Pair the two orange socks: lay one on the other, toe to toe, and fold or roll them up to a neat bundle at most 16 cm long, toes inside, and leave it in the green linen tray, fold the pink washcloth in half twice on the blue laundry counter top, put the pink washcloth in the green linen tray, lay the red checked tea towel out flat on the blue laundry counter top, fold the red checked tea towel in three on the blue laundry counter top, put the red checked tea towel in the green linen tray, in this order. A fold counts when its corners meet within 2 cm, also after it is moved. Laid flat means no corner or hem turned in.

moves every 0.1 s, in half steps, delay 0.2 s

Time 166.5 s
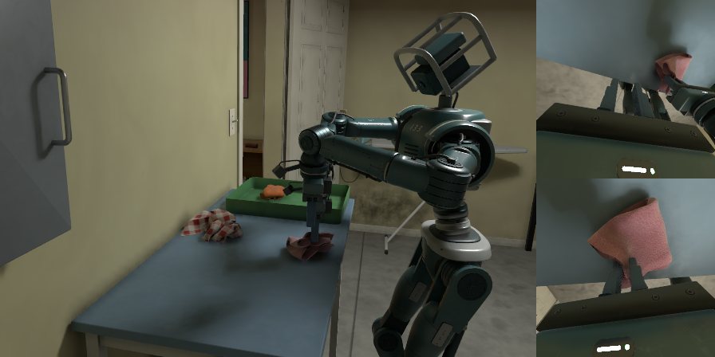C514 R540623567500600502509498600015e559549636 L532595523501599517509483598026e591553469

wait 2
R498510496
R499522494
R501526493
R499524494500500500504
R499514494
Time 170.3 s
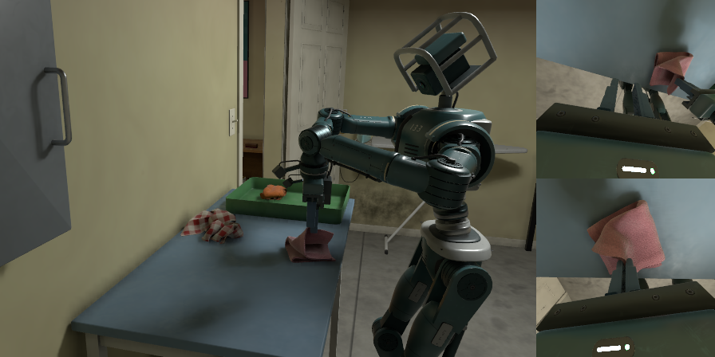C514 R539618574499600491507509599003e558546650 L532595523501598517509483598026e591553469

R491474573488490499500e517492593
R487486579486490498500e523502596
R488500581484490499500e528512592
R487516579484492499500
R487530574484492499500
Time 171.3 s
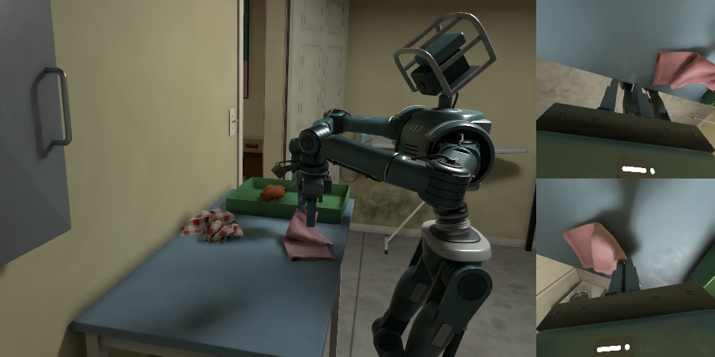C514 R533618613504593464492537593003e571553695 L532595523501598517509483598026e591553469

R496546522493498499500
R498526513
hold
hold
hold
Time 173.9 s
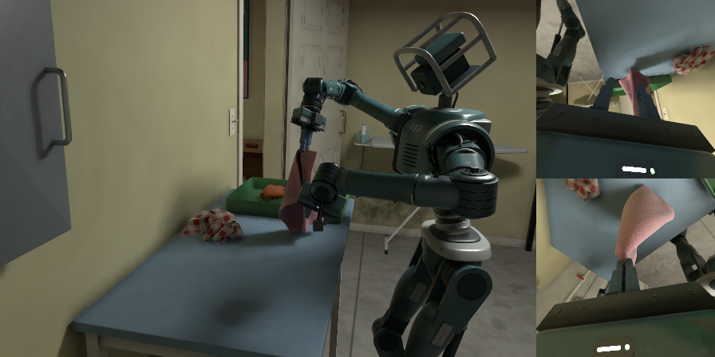C514 R533565609483591462580535549003e578523695 L538598543500566575407472524039e603557464

R499456507495530496500 L506504520519478472500
R500466504496522497500 L506502515516484478500
R499482503498514496500 L504502507509492486500
R500494500
R499500498500500500500 L498500501
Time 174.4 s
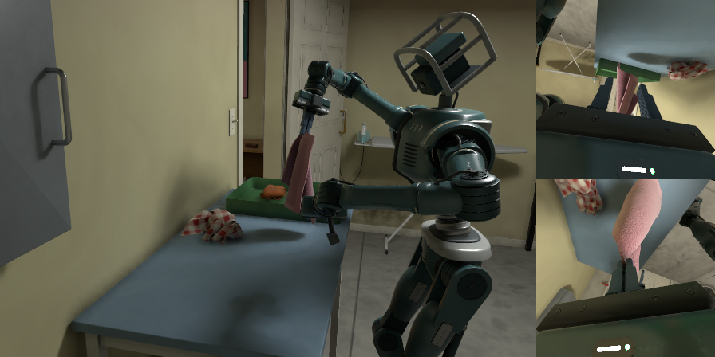C514 R533552611477590464592533522003e582516695 L540600549499551586400498500043e605558464

hold
R500500500
hold
hold
hold
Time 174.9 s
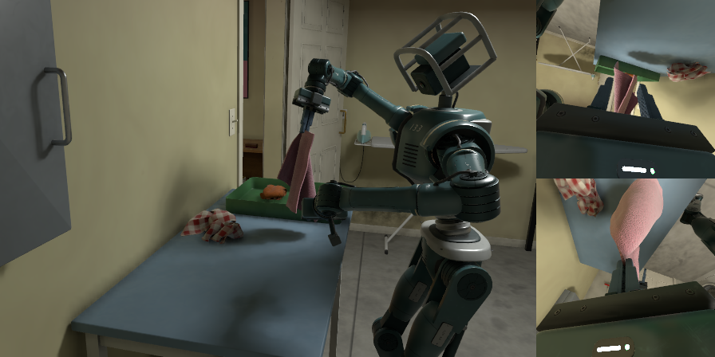C514 R533551611477591465593532521003e582516694 L540600549499550587400500499043e604558464

hold
hold
hold
hold
hold
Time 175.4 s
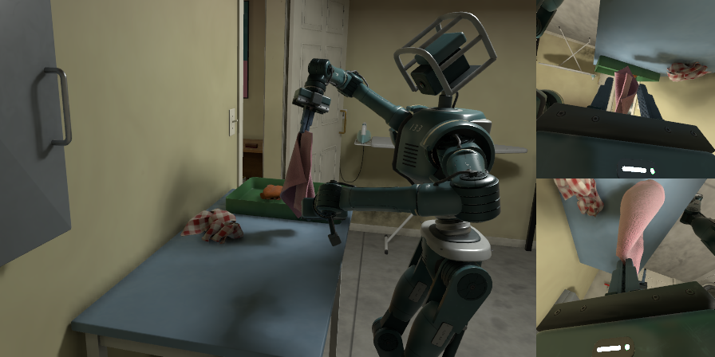C514 R533551611477591465593532521003e582516694 L540600549499550587400500499043e604558464

hold
hold
hold
hold
hold
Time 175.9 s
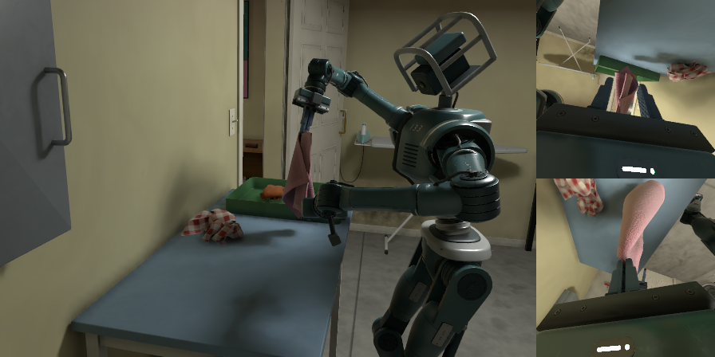C514 R533551611477591465593532521003e582516694 L540600549499550587400500499043e604558464

hold
hold
hold
hold
hold
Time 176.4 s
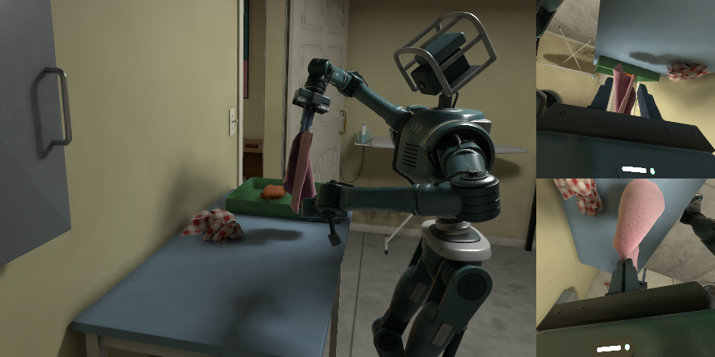C514 R533551611477591465593532521003e582516694 L540600549499550587400500499043e604558464

hold
hold
hold
hold
hold
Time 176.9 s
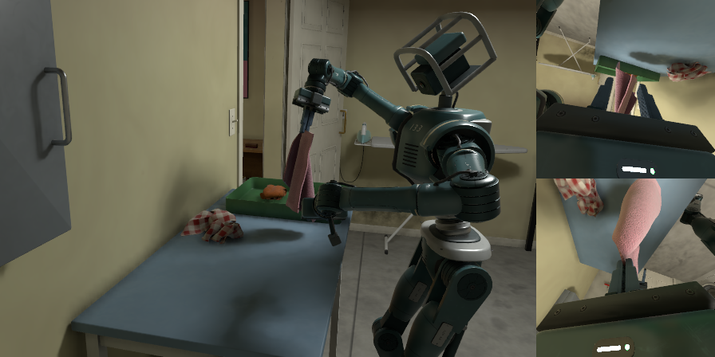C514 R533551611477591465593532521003e582516694 L540600549499550587400500499043e604558464

hold
hold
hold
hold
hold
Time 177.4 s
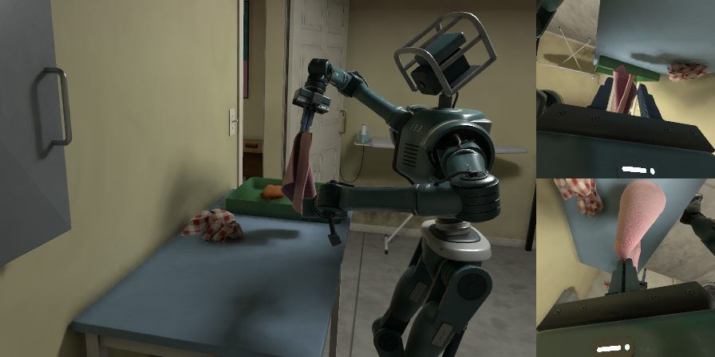C514 R533551611477591465593532521003e582516694 L540600549499550587400500499043e604558464

hold
hold
hold
hold
hold
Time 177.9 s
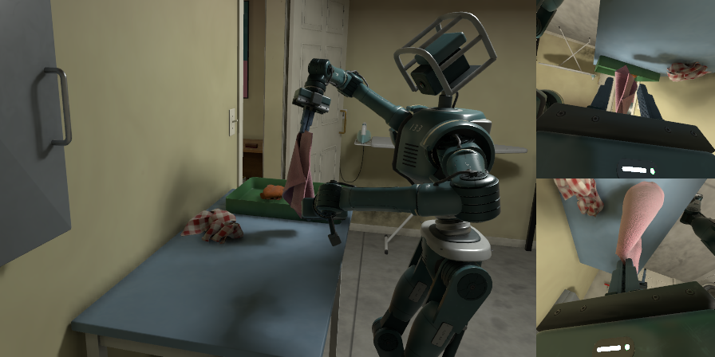C514 R533551611477591465593532521003e582516694 L540600549499550587400500499043e604558464

hold
hold
hold
hold
hold
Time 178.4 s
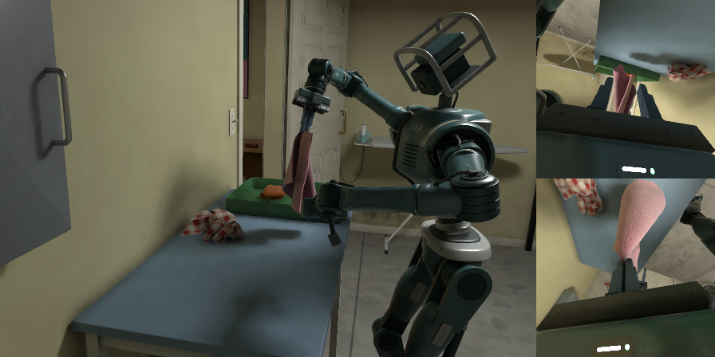C514 R533551611477591465593532521003e582516694 L540600549499550587400500499043e604558464

hold
hold
hold
hold
hold
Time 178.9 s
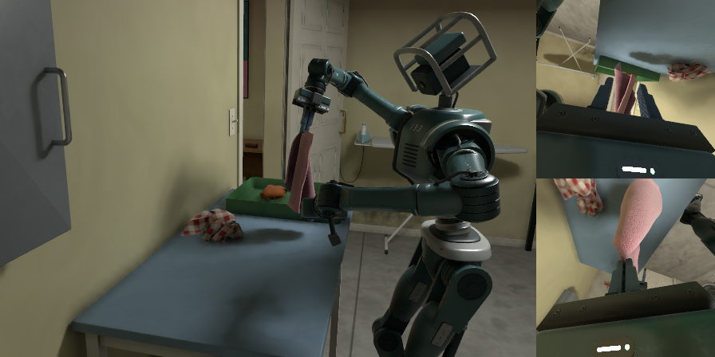C514 R533551611477591465593532521003e582516694 L540600549499550587400500499043e604558464

hold
hold
hold
hold
hold
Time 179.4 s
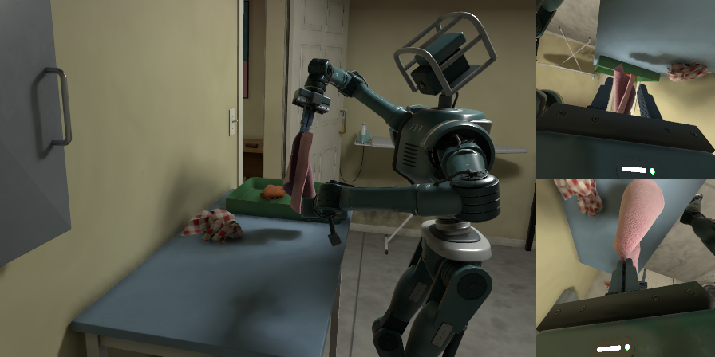C514 R533551611477591465593532521003e582516694 L540600549499550587400500499043e604558464

hold
hold
hold
hold
hold
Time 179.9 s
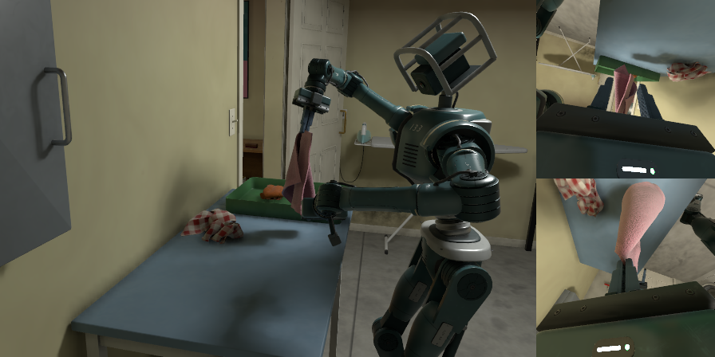C514 R533551611477591465593532521003e582516694 L540600549499550587400500499043e604558464

hold
hold
hold
hold
hold
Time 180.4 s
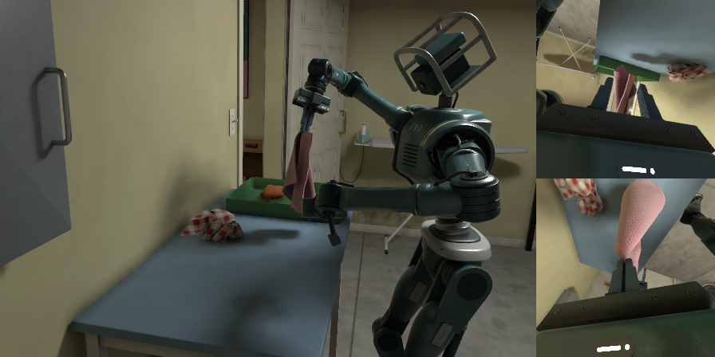C514 R533551611477591465593532521003e582516694 L540600549499550587400500499043e604558464

hold
hold
hold
hold
hold
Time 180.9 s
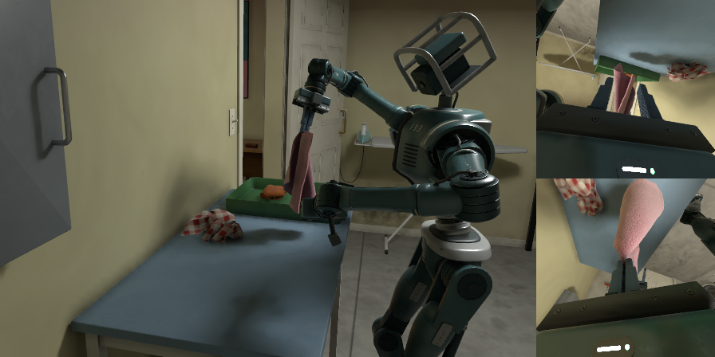C514 R533551611477591465593532521003e582516694 L540600549499550587400500499043e604558464

hold
hold
hold
hold
hold
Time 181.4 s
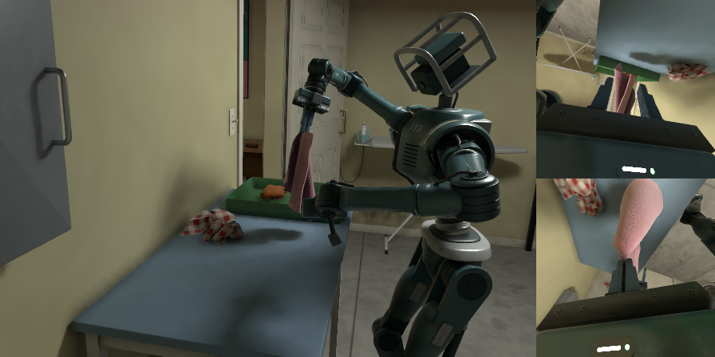C514 R533551611477591465593532521003e582516694 L540600549499550587400500499043e604558464

hold
hold
hold
hold
hold
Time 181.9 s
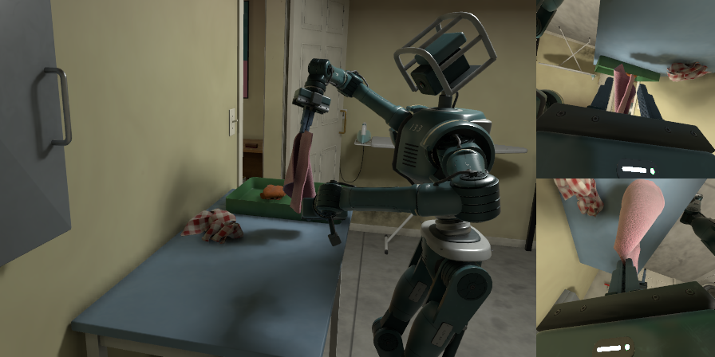C514 R533551611477591465593532521003e582516694 L540600549499550587400500499043e604558464

hold
hold
hold
hold
hold
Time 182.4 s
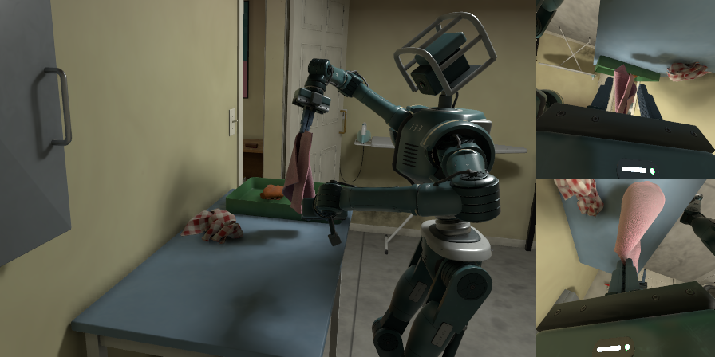C514 R533551611477591465593532521003e582516694 L540600549499550587400500499043e604558464

R500504500 L497506520497496499500
R500508500 L493516542495492498503
R500510500e503498501 L489524562490488498500e465504511
R500512500e504498503 L486528577488482499500e453504518
R501514502 L484530585488480499500e443508525
R501516502 L485532587488480499500e435504532
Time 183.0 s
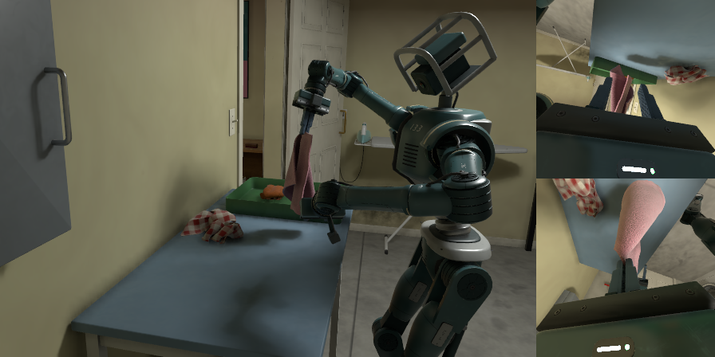C514 R533552611477591465593532521003e582516694 L539603557495554584400501494046e600559465

R500516500 L484530585488480499500
R500514500 L485528580490480498500
R500510500 L489522565493484499500
R500506500 L492514545496488500500
R500504500 L496508522498492501500
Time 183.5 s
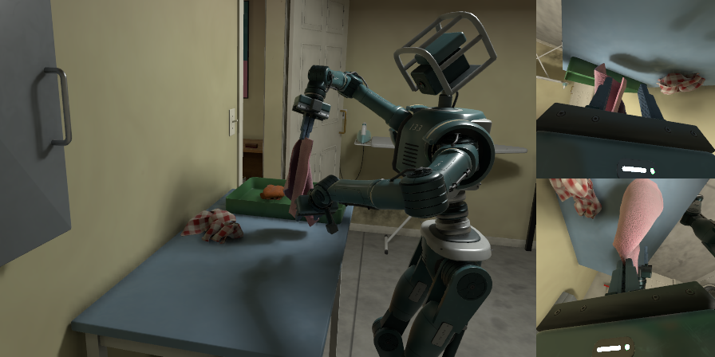C514 R533556611477591465593532521003e582517695 L535611581481563576403501476046e581560475

hold
hold
L499500498
hold
hold
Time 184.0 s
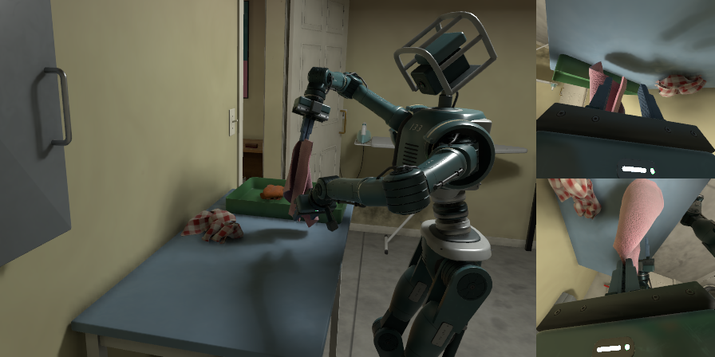C514 R533557611477591465592532521003e582517696 L534613587477564573405500470046e576560480

hold
L496514513
L492528529
L491534539
L488532542
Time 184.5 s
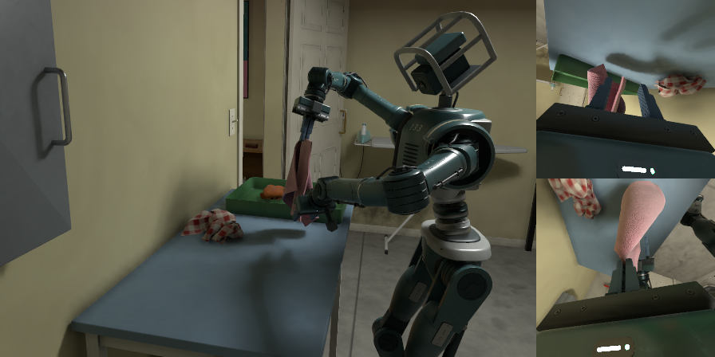C514 R533557611477591465592532521003e582517696 L533615588477564573405500470046e575561481

L488526542
L489518540e472512537
L489514535
L489512531
L495508516
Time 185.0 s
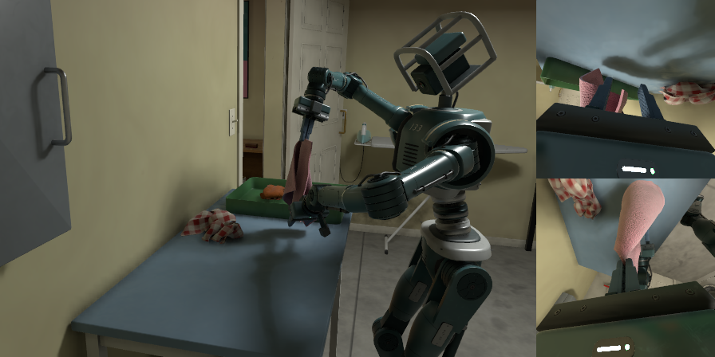C514 R533557611477591465593532521003e582517696 L530623599477564573405500470046e567567491

hold
L500500500
L500500500500500500460
L500500500500500500460
L500500500500500500460
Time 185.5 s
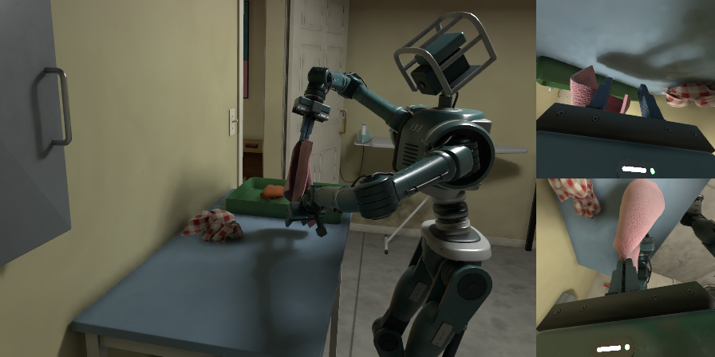C514 R533557611477591465592532521003e582517695 L529624603477564573405500470046e564568494

L500500500500500500464
hold
hold
hold
hold
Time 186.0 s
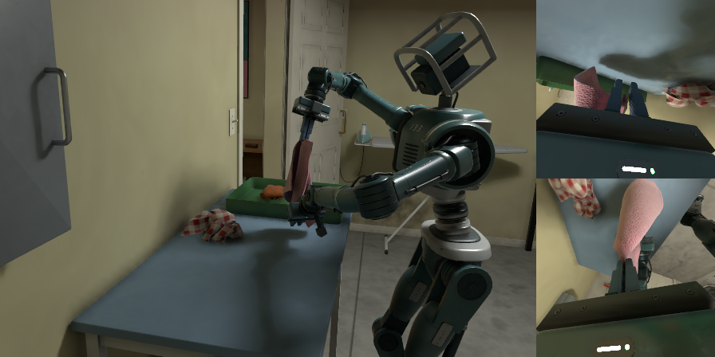C514 R533557611477591465592532521003e582517696 L529624603477564573405500470009e564568494

hold
hold
hold
hold
hold
